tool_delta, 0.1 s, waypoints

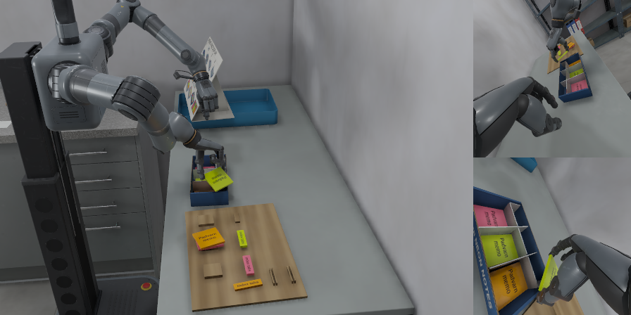R -97 796 1388, 17 97 -19, 82 -3 57, 49, tips 16 0 124, 27 87 125, 6 45 64, -14 42 57. L -138 737 1737, 4 100 -7, -46 9 88, 10, tips 17 -28 124, 25 -65 125, 6 -44 75, -13 -40 67. Base. Camera 909, -1 47 88, 100 3 0

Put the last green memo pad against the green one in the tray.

R556504485495515451485t502515501i499487500m500500500r500500500 L500501500500500499501t500500500i500500500m500500501r500499499 B500500500
